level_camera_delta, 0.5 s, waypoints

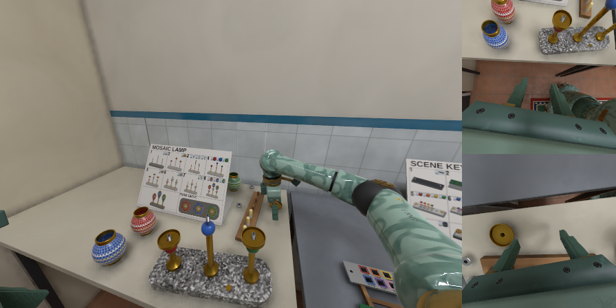R 175 422 508, 14 99 -3, -17 -1 -99, 80. L -289 300 139, 23 86 45, 89 0 -45, 45. Base. Head -36 20. Camera 481, 0 34 94, 100 0 0

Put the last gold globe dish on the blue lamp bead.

R530498571503412489500 L500500500 E500500
